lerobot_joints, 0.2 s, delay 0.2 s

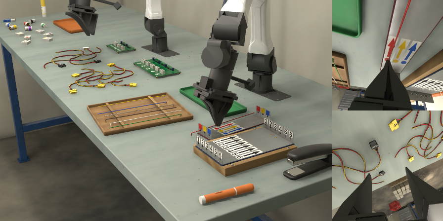R joints -13 -1 107 59 75 3, 353 -320 941, 32 19 -93, 19 95 26, 75. L joints -28 9 119 35 79 -28, 357 447 841, 36 -1 -93, 3 100 -1, 1. Camera 1158 1429 1406, -50 -78 -38, -83 55 -3
{"right_j1.pos": -12.9, "right_j2.pos": -1.4, "right_j3.pos": 106.6, "right_j4.pos": 58.6, "right_j5.pos": 75.4, "right_j6.pos": 3.0, "right_grip.pos": 100, "left_j1.pos": -28.3, "left_j2.pos": 8.6, "left_j3.pos": 118.6, "left_j4.pos": 34.6, "left_j5.pos": 79.5, "left_j6.pos": -28.0, "left_grip.pos": 1}

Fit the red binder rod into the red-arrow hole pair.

{"right_j1.pos": -12.9, "right_j2.pos": -1.4, "right_j3.pos": 106.6, "right_j4.pos": 58.6, "right_j5.pos": 75.4, "right_j6.pos": 3.0, "right_grip.pos": 100, "left_j1.pos": -29.2, "left_j2.pos": 6.5, "left_j3.pos": 121.2, "left_j4.pos": 33.6, "left_j5.pos": 79.1, "left_j6.pos": -28.8, "left_grip.pos": 0}
